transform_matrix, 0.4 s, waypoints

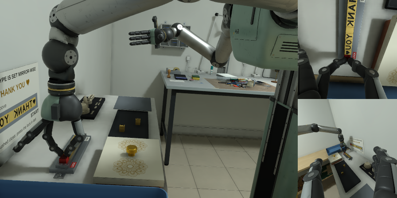R 454 -292 1124, 47 88 -7, 87 -47 -12, 126, tips 0 -75 145, 23 74 147, 0 74 147, -23 74 147. L 651 276 853, -1 0 -100, -100 1 1, 1, tips 0 10 145, 23 -101 131, 0 -9 147, -23 -102 130. Base. Camera 474 819 1152, -5 -96 -27, -100 3 7
right matrix: 0.141 0.872 0.470 0.454 0.003 -0.475 0.880 -0.292 0.990 -0.122 -0.070 1.124; gripper: 0.126; thumb: 0.000 -0.075 0.145; index: 0.023 0.074 0.147; middle: 0.000 0.074 0.147; ring: -0.023 0.074 0.147
left matrix: -0.005 -1.000 -0.006 0.651 -1.000 0.005 0.004 0.276 -0.004 0.006 -1.000 0.853; gripper: 0.001; thumb: 0.000 0.010 0.145; index: 0.023 -0.101 0.131; middle: 0.000 -0.009 0.147; ring: -0.023 -0.102 0.130
base: 0.000 0.000 0.000

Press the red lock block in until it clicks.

right matrix: 0.139 0.872 0.470 0.454 0.004 -0.475 0.880 -0.292 0.990 -0.121 -0.070 1.124
left matrix: -0.005 -1.000 -0.006 0.652 -1.000 0.004 0.005 0.276 -0.005 0.006 -1.000 0.848; gripper: 0.000; thumb: 0.000 0.000 0.141; index: 0.023 -0.097 0.134; middle: 0.000 0.006 0.141; ring: -0.023 -0.096 0.135
